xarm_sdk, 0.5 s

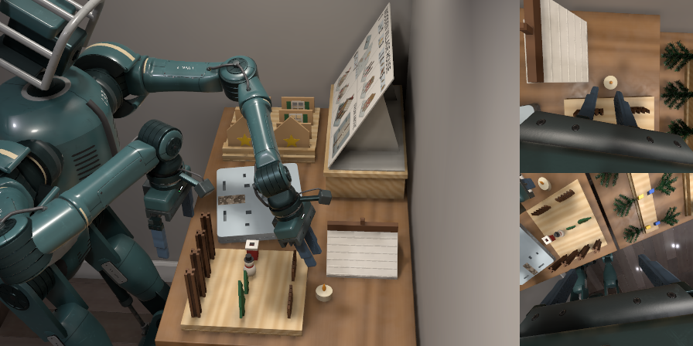R 377 -178 295, 0 0 -100, 0 -100 0, 110. L 590 13 106, 39 0 -92, -3 -100 -1, 30. Base. Camera 902 -1099 1202, -28 75 -60, 95 31 -6
right.set_servo_cartesian([376.5, -178.1, 294.6, -180.0, 0.0, 0.0])
right.set_gripper_position(850)
left.set_servo_cartesian([590.5, 13.0, 105.8, -179.4, -22.9, -2.0])
left.set_gripper_position(229)
base.move(0.0, 0.0, 0.0)

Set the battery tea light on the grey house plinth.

left.set_servo_cartesian([613.7, -0.9, 63.6, -179.3, -25.5, -2.6])
